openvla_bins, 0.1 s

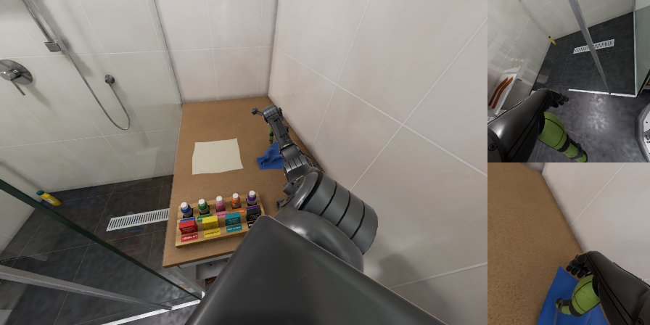R 173 -132 896, 0 71 70, 64 -54 55, 57, tips 15 11 124, 21 83 125, 4 83 125, -12 83 121, -28 85 109. L -397 626 353, 14 77 62, 81 28 -52, 96, tips 15 12 123, 21 -106 124, 4 -106 125, -13 -107 122, -28 -104 102. Base. Head -55 45. Camera 1416, 0 -71 -71

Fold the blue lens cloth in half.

129 129 132 128 129 129 152 128 128 128 128 128 128 128 128 128 128 128 128 128 128 128 128 128 128 128 128 128 255 128 128 128 128 128 128 128 128 128 128 128 128 128 128 128 128 128 128 128 128
